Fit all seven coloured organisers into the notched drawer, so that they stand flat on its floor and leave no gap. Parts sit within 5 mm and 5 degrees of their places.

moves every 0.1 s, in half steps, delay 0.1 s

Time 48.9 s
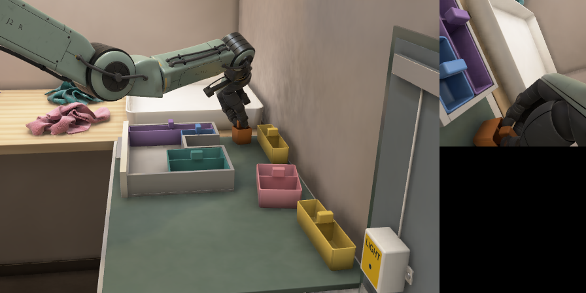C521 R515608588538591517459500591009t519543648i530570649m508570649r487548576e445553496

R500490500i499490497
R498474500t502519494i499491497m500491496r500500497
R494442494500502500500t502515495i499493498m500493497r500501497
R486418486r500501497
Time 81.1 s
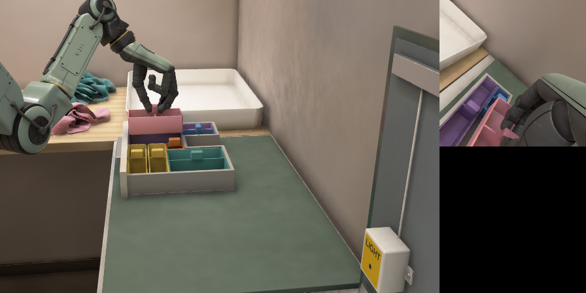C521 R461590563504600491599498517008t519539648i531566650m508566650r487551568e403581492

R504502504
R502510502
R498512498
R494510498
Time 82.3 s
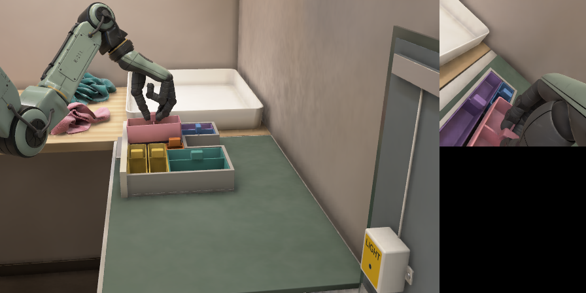C521 R460596564503599490599498515009t519539648i531566650m508566650r487551568e402582491

R498502504502500500500
R500506498506500502500
R500512494508500502500
R500516492510500502500
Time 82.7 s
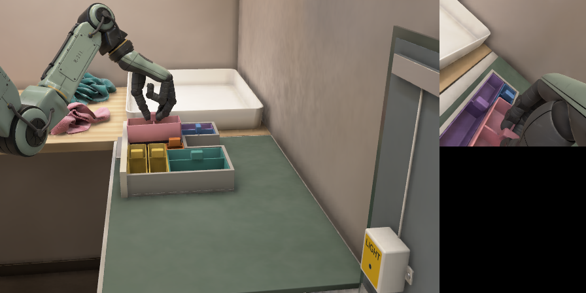C521 R460597565503600492599498515008t519539648i531566650m508567650r487551568e401582490

R502520492510500502500
R502524492508500502500
R502526494
R502524494
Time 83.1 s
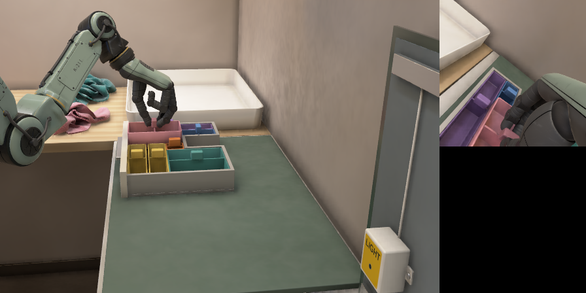C521 R460601564502600499599498515008t519539648i531566650m508567650r487551568e401585485

R502520498
R500516498
R500512498
R500508500
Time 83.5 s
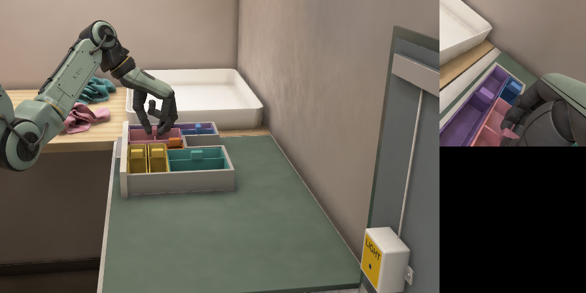C521 R460606563502600499599498515008t519539648i531566650m508567650r487551568e400586483

R500504500
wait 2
R500502500t501514496i498493497m500493497r500501500
Rt500503499i500498499m500498499r500501500
Rt500499500i500501500m500501500r500499500
Rr500499500
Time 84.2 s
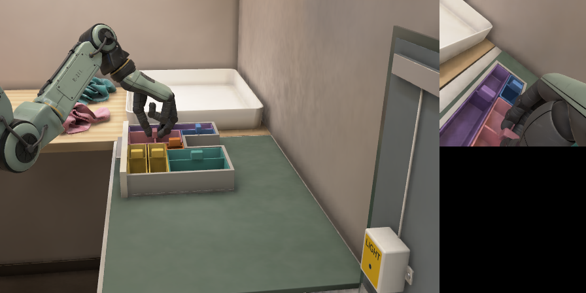C521 R460607563502600499599498515010t519538648i530567650m508567650r487552568e400586482

Ri500501500m500501500
Rt500499500i500501500m500501500
Rt500497500i500503500m500503500
Ri500503500
Rt500499500i500503500m500503500r500500502
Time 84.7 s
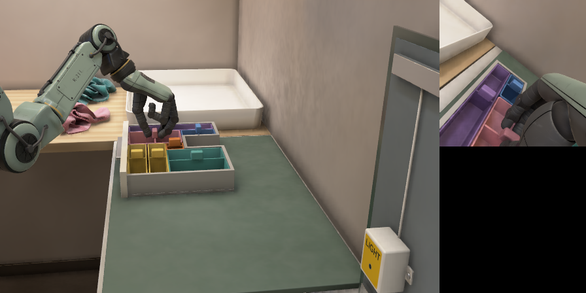C521 R460607563502600499599498515016t519535648i531570650m508570650r487551568e400586482

Rt501501500i500504500m500503500r500499506
R500496500t501500500i500505500m500505500r500497508
R500488500t501498500i500506500m500505500r500498508
R500474500t500499500i500503500r500499506
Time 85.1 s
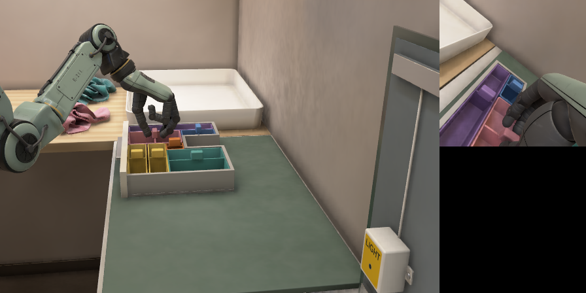C521 R460607563502600499599498515021t519535648i531575650m508575650r487548575e400586482

R496446498t500496500i500505500m500505500
R486422498t500493500i500507500m500507500
R470416497t500490500i500510500m500510500
R458426493t500489500i500510500m500511500
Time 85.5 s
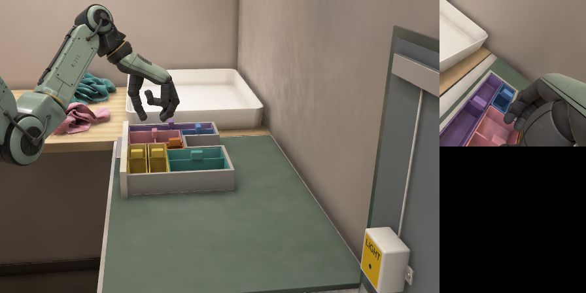C521 R458593563502600500599498515034t519529648i531582650m508582650r487548579e401584486

R454452493t500492500i500509500m500509500
R460476493
R472494495
R486500496r500500501
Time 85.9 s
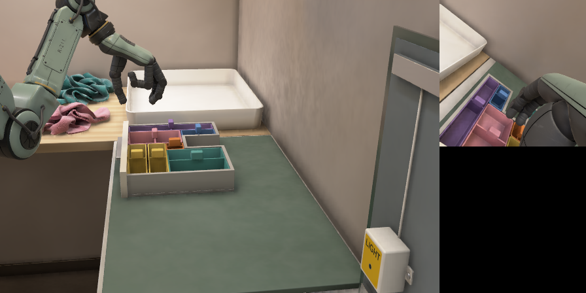C521 R449584561503600500599498515054t519520648i531592650m508592650r487548579e398583490

hold
hold
hold
hold
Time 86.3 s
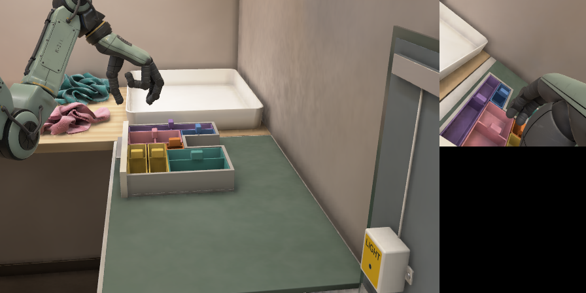C521 R448585561502600499599498515054t519519648i531593650m508593650r487548580e398583489

hold
hold
hold
hold
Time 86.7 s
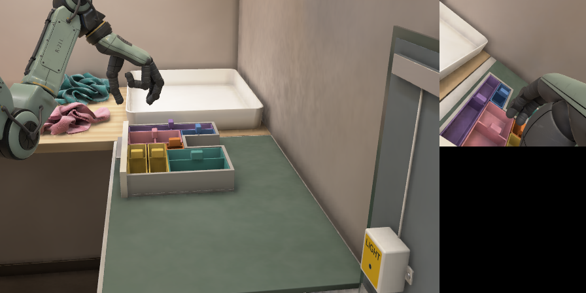C521 R448585561502600499599498515054t519519648i531593650m508593650r487548580e398583490

hold
hold
hold
hold
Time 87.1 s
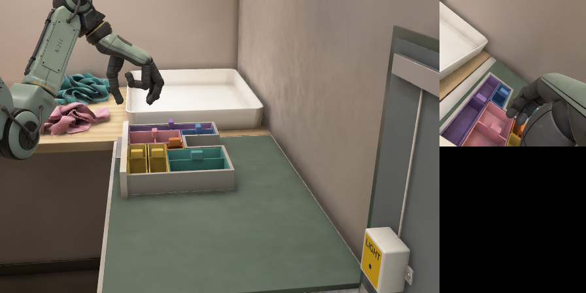C521 R448585561502600499599498515054t519519648i531593650m508593650r487548580e398583490

done
